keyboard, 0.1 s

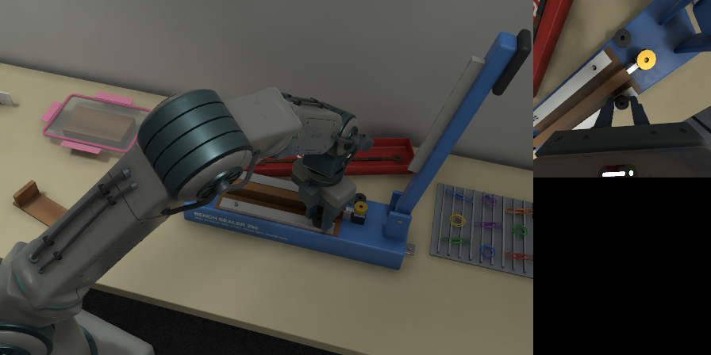R 113 868 671, 1 100 -1, 66 -1 -75, 30. Base. Camera 951, 1 75 66, 100 -2 0

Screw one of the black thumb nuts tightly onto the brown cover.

> x30
